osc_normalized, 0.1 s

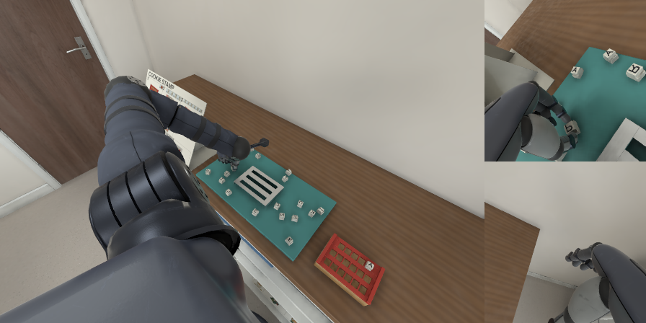R 486 -199 471, 0 0 -100, 100 0 0, 96, tips 15 -12 123, 21 106 124, 4 106 125, -13 107 122, -28 104 102. L 345 560 31, 0 0 -100, -14 -99 0, 7, tips 15 -31 124, 15 -62 126, 7 -44 74, -10 -40 66, -21 -39 59. Base. Head 59 47. Camera 92 68 652, 35 58 -73, 85 -52 0

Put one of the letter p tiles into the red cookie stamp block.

[0.000, 0.000, 0.000, 0.000, 0.000, 0.000, -1.00, 0.000, 0.000, 0.000, 0.000, 0.000, 0.000, 0.000, 0.000, 0.000, 0.000, 0.000, 0.000, 0.000, 0.000, 0.000, 0.000, 0.000, 0.000, 0.000, 0.000, 0.000, 0.96, 0.000, 0.000, 0.000, 0.000, 0.000, 0.000, 0.000, 0.000, 0.000, 0.000, 0.000, 0.000, 0.000, 0.000, 0.000, 0.000, 0.000, 0.000, 0.000, 0.000]
